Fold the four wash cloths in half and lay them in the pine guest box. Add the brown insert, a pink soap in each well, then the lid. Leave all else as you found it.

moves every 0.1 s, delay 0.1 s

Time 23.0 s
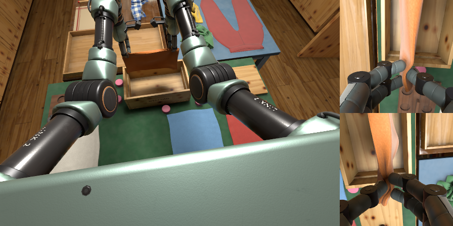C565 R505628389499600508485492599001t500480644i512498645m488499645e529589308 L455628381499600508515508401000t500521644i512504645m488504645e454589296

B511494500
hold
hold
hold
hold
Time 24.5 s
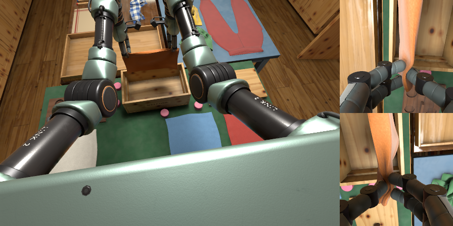C565 R505628389499600508485492599001t500480644i512498645m488499645e530589311 L456628381499600508515508401000t500521644i512504645m488504645e455589299

hold
hold
hold
hold
hold
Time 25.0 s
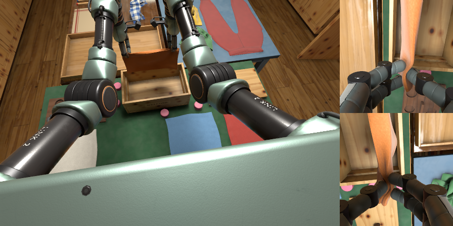C565 R505628389499600508485492599001t500480644i512498645m488499645e530589311 L456628381499600508515508401000t500521644i512504645m488504645e455589299

hold
hold
hold
hold
hold
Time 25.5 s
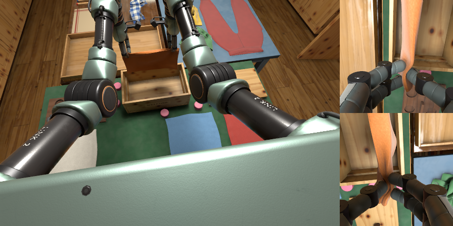C565 R505628389499600508485492599001t500480644i512498645m488499645e530589311 L456628381499600508515508401000t500521644i512504645m488504645e455589299

hold
hold
R500505499 L500505499
R500511500 L500510500
R501517501 L499517501
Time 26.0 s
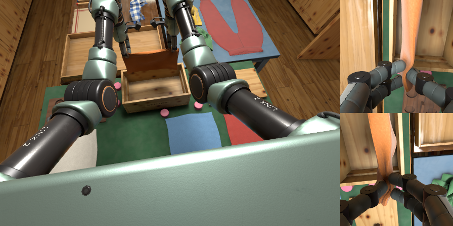C565 R505629390499600508485492599001t500480644i512498645m488499645e530589311 L456629381499600508515508401000t500521644i512504645m488504645e455589299

R501520502501499500500 L499520502501499500500
R500522502 L500523502
R500523502502499501500 L500523501
R500522501 L499522500501500501500
R501523500 L499522500
